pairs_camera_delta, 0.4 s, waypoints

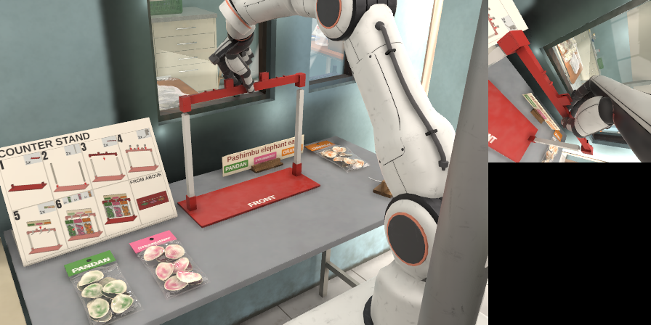R 6 -219 1325, 41 64 65, -59 -36 72, 5, tips 21 53 176, 33 79 178, 9 79 178, -14 61 79, -31 60 72. Base. Camera 722, -1 -90 -43

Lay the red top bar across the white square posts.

position x=+1 y=+5 z=+3 rotation rx=+0.1 ry=-0.2 rz=+0.4 grip=-5 thumb thumb_x=-1 thumb_y=+17 thumb_z=-6 index index_x=-2 index_y=-9 index_z=-3 middle middle_x=-1 middle_y=-9 middle_z=-4 ring ring_x=+0 ring_y=+0 ring_z=-1 little little_x=+1 little_y=+0 little_z=+0 | base forward=+0 left=+0 turn_left=+0.0
